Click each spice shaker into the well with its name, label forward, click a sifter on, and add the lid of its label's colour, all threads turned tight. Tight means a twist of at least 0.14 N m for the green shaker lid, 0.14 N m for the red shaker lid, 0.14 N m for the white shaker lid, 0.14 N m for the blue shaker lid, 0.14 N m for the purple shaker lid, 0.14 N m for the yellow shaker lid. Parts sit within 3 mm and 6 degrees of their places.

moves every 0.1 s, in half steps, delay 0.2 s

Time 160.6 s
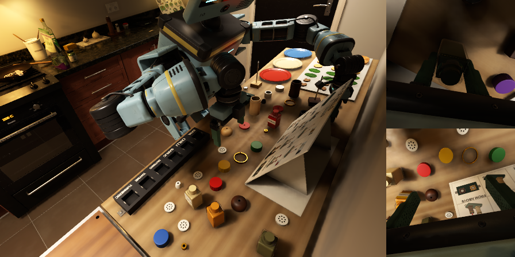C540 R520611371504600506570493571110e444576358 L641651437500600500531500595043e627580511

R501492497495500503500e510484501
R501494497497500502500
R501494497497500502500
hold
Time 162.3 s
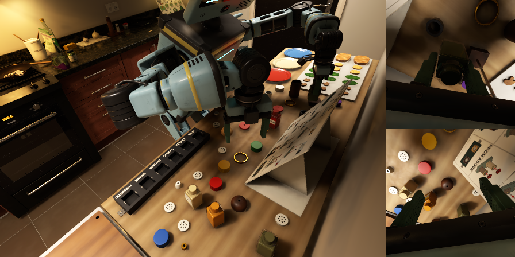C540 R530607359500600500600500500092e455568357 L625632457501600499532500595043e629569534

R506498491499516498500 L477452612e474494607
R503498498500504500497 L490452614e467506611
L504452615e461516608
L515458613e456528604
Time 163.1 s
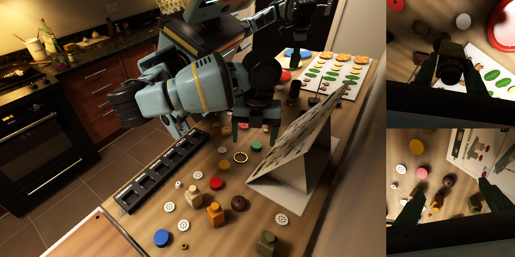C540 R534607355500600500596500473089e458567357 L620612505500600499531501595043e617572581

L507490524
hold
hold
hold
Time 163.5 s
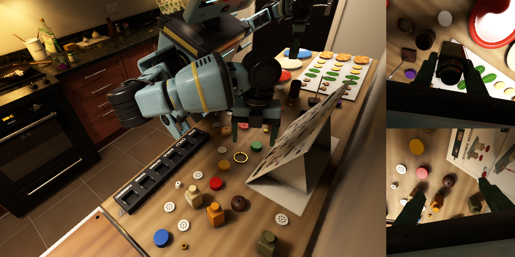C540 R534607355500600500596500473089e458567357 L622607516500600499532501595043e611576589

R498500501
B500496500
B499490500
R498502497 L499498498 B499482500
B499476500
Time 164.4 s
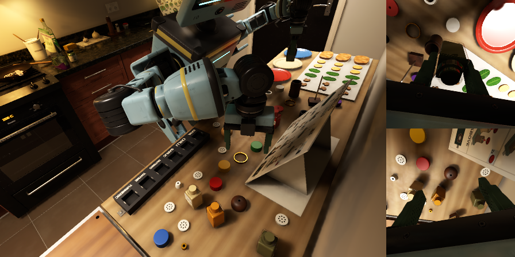C540 R527607347500600500596500473089e451568349 L616608508500600500532500595043e604576581

B499470500
B499473500
B499479500
B499485500
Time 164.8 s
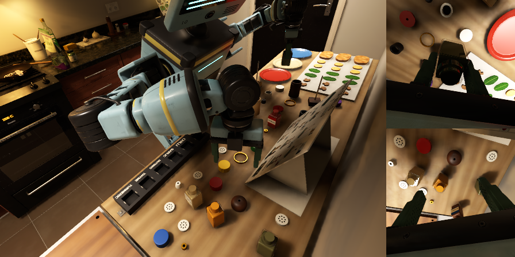C540 R517607336500600500596500474089e442568338 L606607498500600500531500595043e595576571

B500492500
hold
hold
L501500502
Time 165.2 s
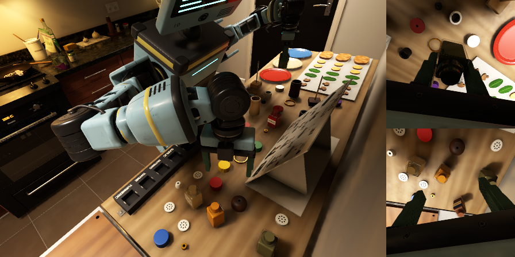C540 R513607331500600500596500474089e437568333 L601607492500600500531500595043e590576565

hold
hold
hold
hold
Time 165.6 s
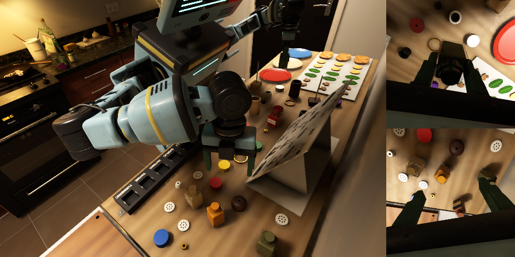C540 R513607331500600500596500474089e438568333 L602608493500600500531500595043e590576565

R508512490
R517526478
R528542462
R536554452
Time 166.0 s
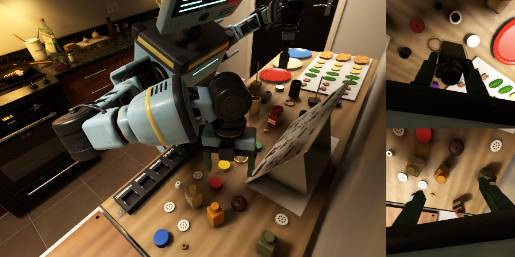C540 R514608330500600500596500474089e438568333 L602607493500600500531500595043e590576565

R539560448
R536556452
R528542462499502498500
R519528474
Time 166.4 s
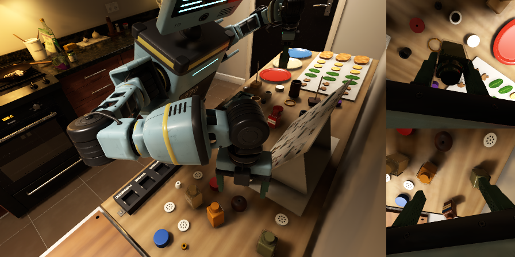C540 R521619321500600500596500473089e445571332 L602607493500600500531500595043e590576565

R509514488
R502504496
hold
hold
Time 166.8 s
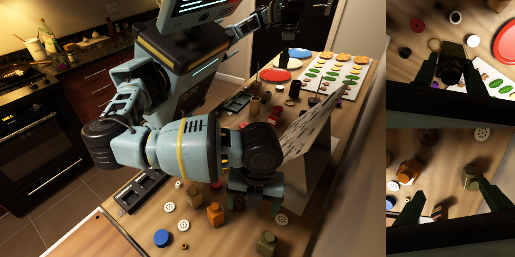C540 R525626315500600500596500473089e450574331 L602607493500600500531500595043e590576565

R510508489500510500495
R521518478500520500484
R533530466500532500500e542502503
R538534458500538500495
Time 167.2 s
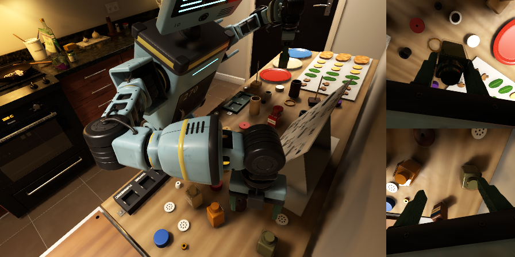C540 R527627313500600500595500468078e451574331 L602607493500600500531500595043e590576565

R534528463500532500500
R522522475500524500500
R513510487
hold
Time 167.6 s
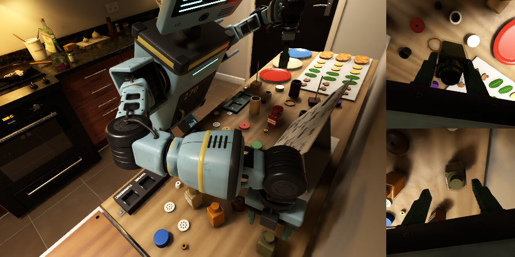C540 R534633305500600501584501446068e461576332 L602608493500600500531500595043e590576565

hold
hold
R498518497
R500538496498498501500
R500552496
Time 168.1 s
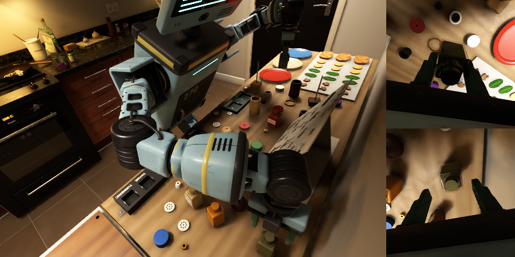C540 R535634304500600500582500443068e463577332 L602607493500600500531500595043e590576565

R502554499499498498500
R500550500
R498540501
R500522500
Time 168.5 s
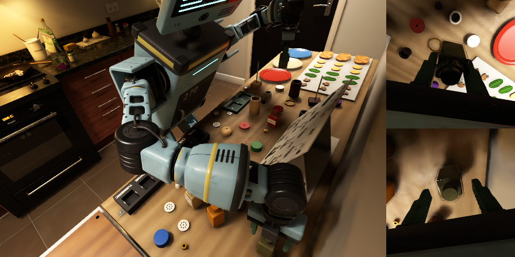C540 R535644303500600499583500444068e464581332 L602608493500600500531500595043e590576565

hold
hold
R500498500500500500467
R500500500
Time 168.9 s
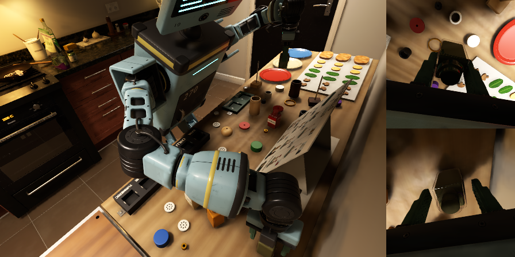C540 R535650303500600499583500444068e464583332 L602607493500600500531500595043e590576565

hold
hold
hold
hold
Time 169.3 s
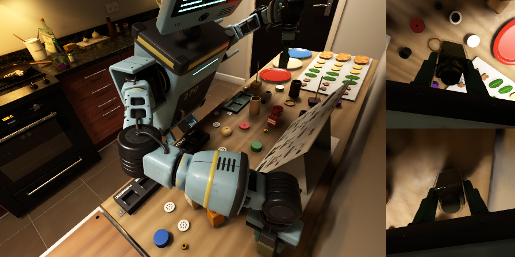C540 R535650304500600499583500444044e464583332 L602607493500600500531500595043e590576565

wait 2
R498478501 L490502487500488500500
R495454503 L479506473501474502500
R481426511 L466508455499456503500
R466412525 L455512441499442503500
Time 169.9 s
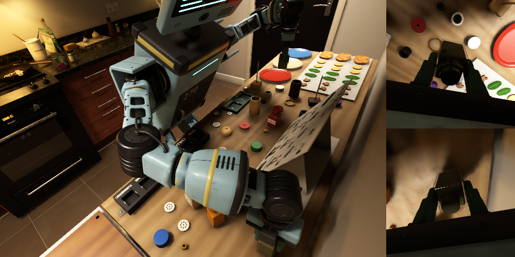C540 R535647304500600499583499444044e463583332 L600608491500600500525500597043e591576565

R452412536e440456497 L445514428499430503500
R439426546 L438518421500422504500
R432438553503500501500 L437518419500420504500e531454420
R428446555 L437518419500418504500e527454413
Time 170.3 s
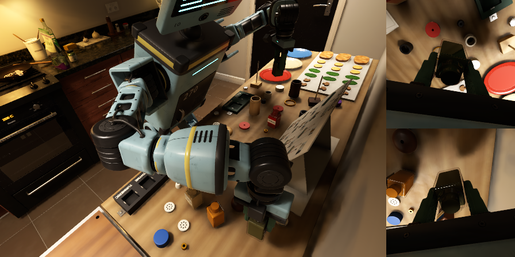C540 R527629310501600499583499444044e454575331 L590611477498600500479500598043e597570555

R425450558 L438516418500418504500e521452408
R423450559 L436518415501418506500e512444397
R422450560 L434518416503416505500e506450391
R419448563 L432518412503410505500e496454383
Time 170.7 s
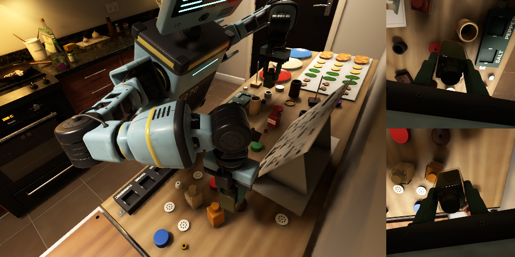C540 R511617322501600499583499445044e437572332 L576615459496600500427497568043e603560535

R416448566 L429520407503408505500e488458376
R418456564 L429520403505406504500e476460372
R420468561 L426522402506404506500e463464370
R439492546 L429524403506404506500e455472377
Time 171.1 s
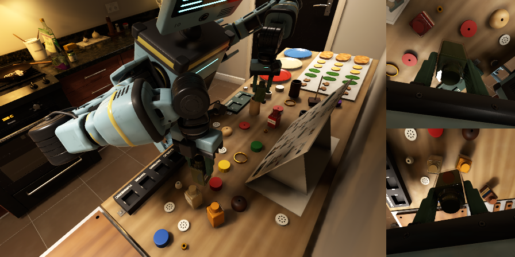C540 R493606336501600499583499445044e421572336 L561620440493600500401493508043e602550510

R466514528 L431524406506410506500e449480386
R487516513 L442532421507422503500e449488402
R496506505503500501500 L456536436504436502500e454496420
L471536457502458503500
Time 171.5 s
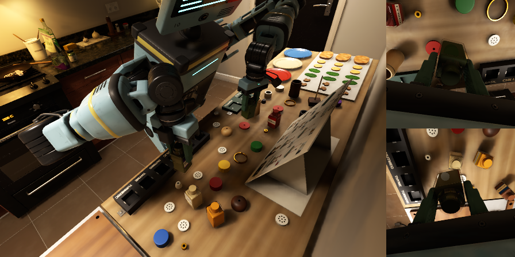C540 R483605344500600499583499445044e410576340 L545626420490599500419492443043e593544483

L485532476501478502500
L495522491500490500500
hold
hold
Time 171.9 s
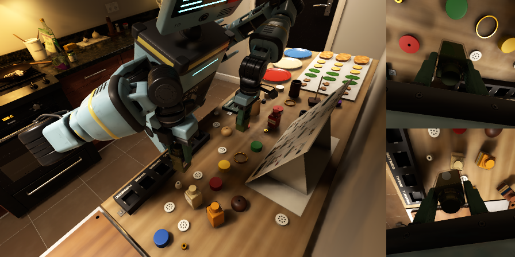C540 R482606345500600500583500445044e410576340 L539634412489599499437493422043e586544469

hold
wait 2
B494497500
B483491500
B470483500
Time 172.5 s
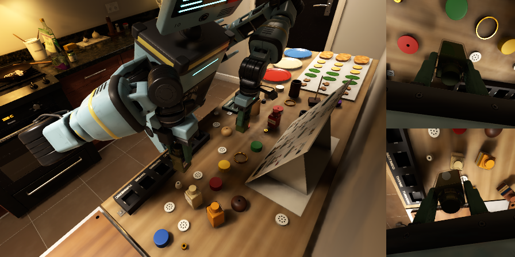C540 R482606345500600500583500445044e410576340 L539634412489599499438492422043e585545469

B459477500
B452473500
B449471501
B450472501
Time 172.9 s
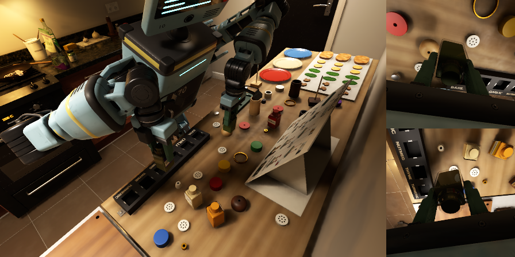C540 R466606347500600500583500445044e397576342 L523634415489599499438492422043e572545471

B455475500
B463479500
B475486500
B487493500
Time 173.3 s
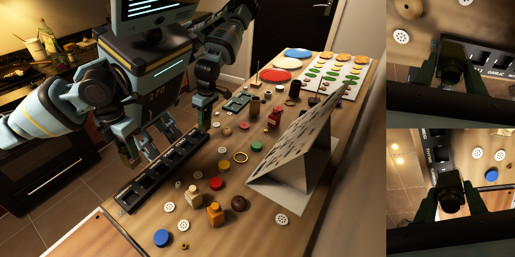C540 R442606352501600500583500445044e372577346 L499634419490599499438492422043e548545475

hold
hold
hold
hold
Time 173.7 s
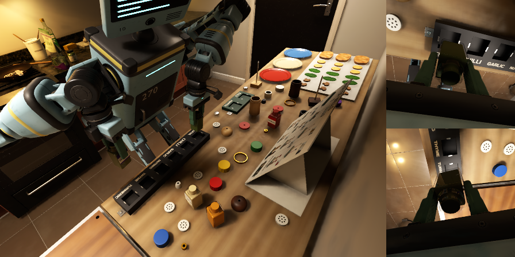C540 R437606353500600500583500445044e364577348 L494634420489599499438492422043e539545477

L497498499
hold
hold
L500502500
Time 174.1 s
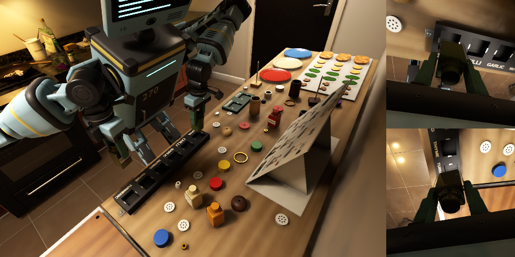C540 R437606353500600500583500445044e364576348 L494634420489599499438492422043e540545477

L502512499
L502524496
L502526496
L503524498500502500500
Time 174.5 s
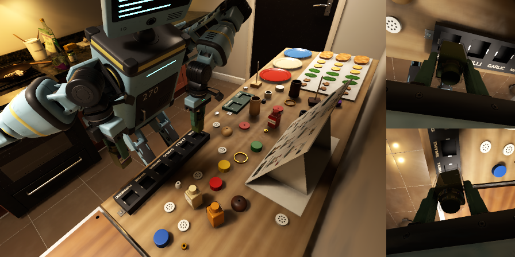C540 R437606353500600500583500445044e364576348 L494636419489599499438492422043e540545476

L502514499
hold
hold
hold
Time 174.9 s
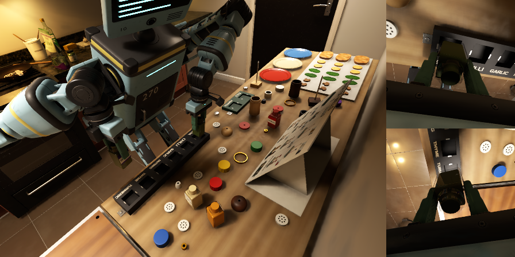C540 R437606353500600500583500445044e364576348 L494640419489599499437492423043e540548474

L498502504
L496506505
L496508505499502498500
L499510503
L501510502
L504508500
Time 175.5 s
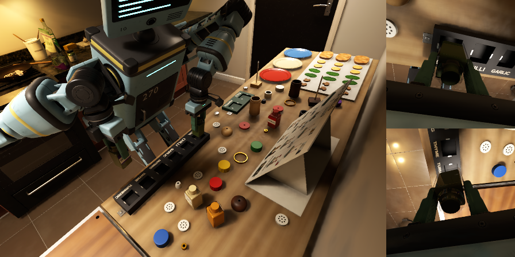C540 R437606353500600500583500445044e364576348 L494641419490599499437492423043e540548474

L507504500
L504506500499500498500
L502508499499500494500
L499508498501500490500
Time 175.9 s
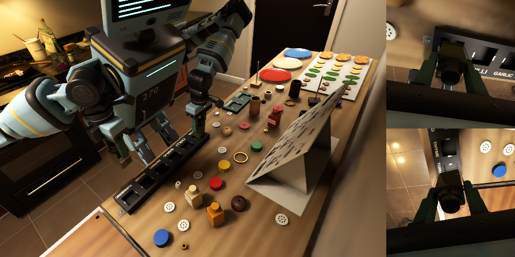C540 R437606353500600500583500445044e364576348 L494643420490599499437492423043e540549474

L496508498501500490500
L496508498501500490500
L497508499499500491500
L497508499499500491500
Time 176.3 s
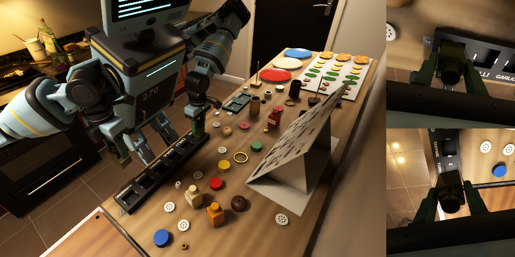C540 R437606353500600500583500445044e364576348 L494645420495600499436496423043e537548471

L497508499
L499508498
L500510500
L500510500
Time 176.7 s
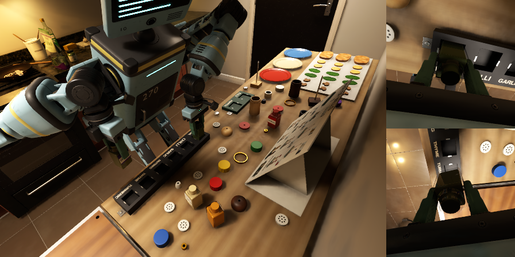C540 R437606353500600500583500445044e364576348 L493647419501600499436500423043e534547468

L499508498
L500512500
L500514500
L500518500
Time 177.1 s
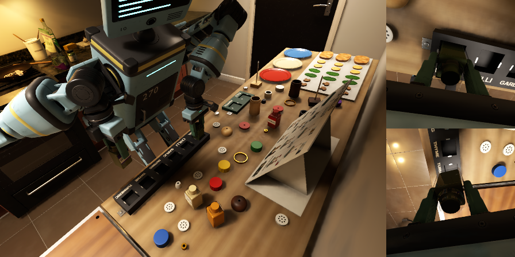C540 R437606353500600500583500445044e364576348 L493648420501600500436500423043e534548467

L500522500
L500526500
L500530500
L502500499500500500500
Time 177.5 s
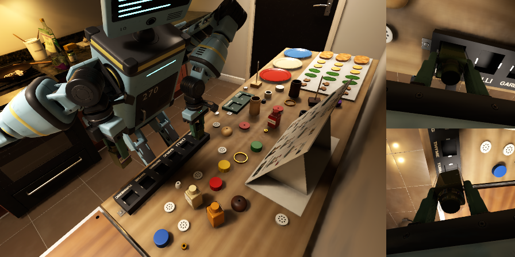C540 R437606353500600500583500445044e364576348 L493649419501600500436500423043e534548467

hold
L500500500
hold
hold
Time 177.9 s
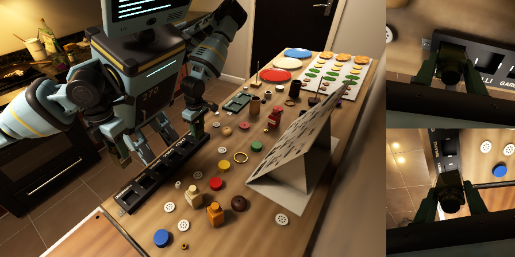C540 R437606352500600500583500445044e364577348 L493649419501600500436500423043e534548467

hold
R501502502500518500500 L500500500500500500511
R504504502503538501500 L500498500
R506506506503558501500 L500480500
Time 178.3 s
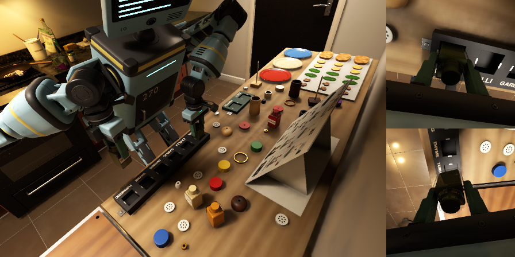C540 R437606353500600500582500443044e364576348 L493649419501600500436500423043e534548467

R507508507503576501500 L501456502
R507508507504590502500 L504430507
R510510508504596502500 L509412515
R510510508502596503500e506494499 L525412536
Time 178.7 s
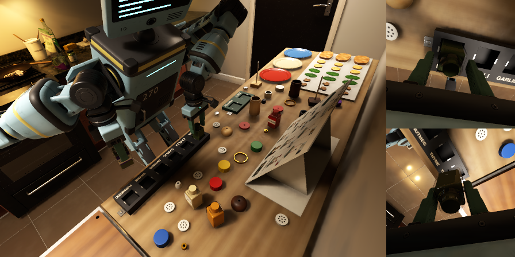C540 R438607354500600502546502411044e365577347 L493642420501600500436500423054e534546469

R510510508503596505500e506492499 L544424560500500500500e546480591
R510508508503598505500e506494499 L560444578e560498606
R510508508503598505500e506496499 L569464589e566520616
R510510508503598505500 L571474593e559528623
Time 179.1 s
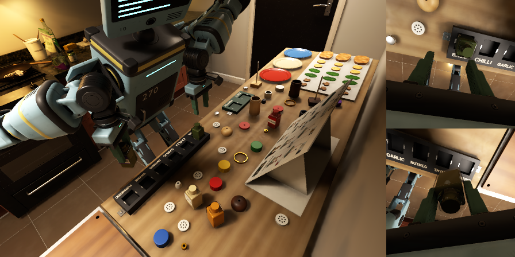C540 R440610355500600505474504403044e367576347 L500624429501600499436500423054e540538484

R508510509504598507500 L572480594e554546626
R508510509502598508500 L574480593e540546630
R510512508502596508500 L575482595e528554633
R510518508502598508500 L574482598e514560634
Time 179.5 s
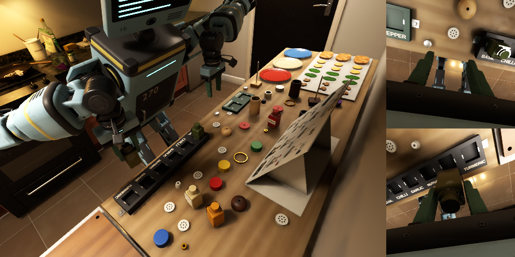C540 R442612357500600507416504446044e368575346 L516618449500600499436499423054e553544511

R509526506504598510500 L573482596e499560629
R507540507504596510500 L575480595e489566624
R507558507504590510500 L574482593
R507574507502574508500 L575484595
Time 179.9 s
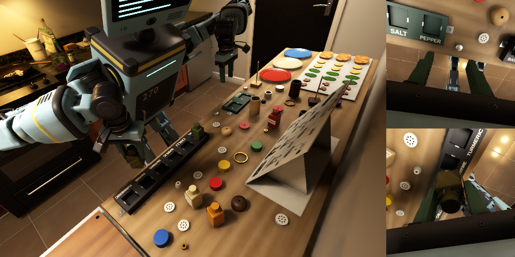C540 R445617359499600509401498517044e369575346 L532614470500600499436499423054e557557541

R506582506501550506500 L574486593
R502570503499528503500 L570494588
R500548500500512500500 L561508577
R500522500 L541522552
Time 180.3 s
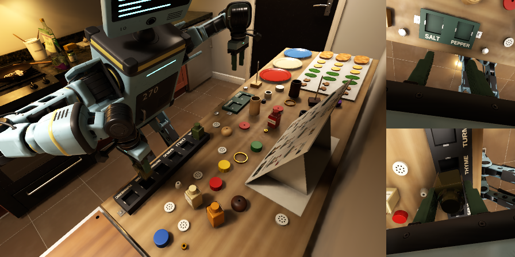C540 R446634360498599511421492561044e370578345 L548610491500600499436499423054e550570564

L524528528
R500500500 L511520510
hold
L500500500
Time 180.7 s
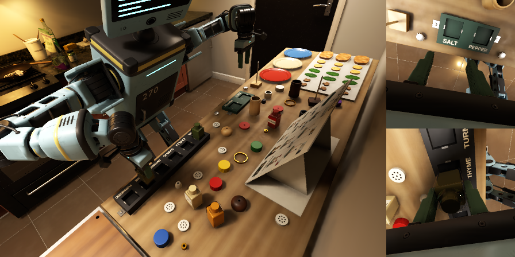C540 R446638360499599511423492563044e370580345 L556615501500600499436499423054e544578575

hold
hold
R497502499498502501500
R495506499
R493510500
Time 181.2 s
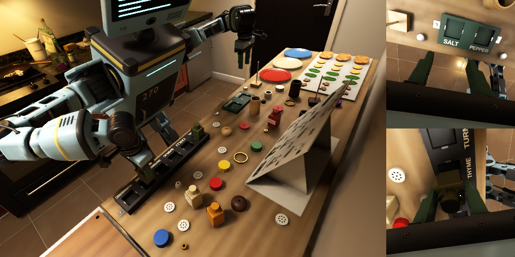C540 R446639360499599511423492563044e370580345 L556615501500600500436500423054e544579575

R495510499499502498500
R496508500
R498508501
R499510498
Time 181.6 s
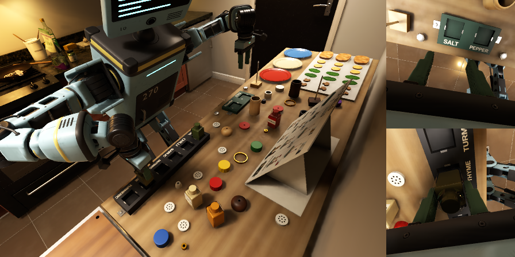C540 R445641360500600510424493564044e369581345 L556615501500600500436500423054e544579575

R500508493
R500506493498500501500
R501506497496500500500
R501508502493500500500
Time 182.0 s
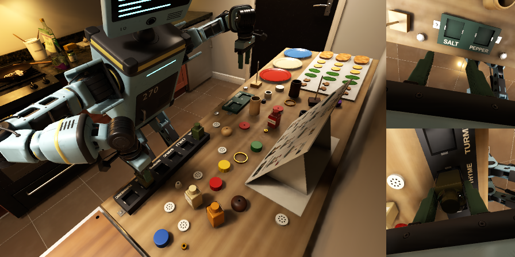C540 R444643359499600510424493564044e368582346 L556615501500600500436500423054e544579575

R499508503490500499500
R500508504492500498500
R500508504492500498500
R499508505493500500500
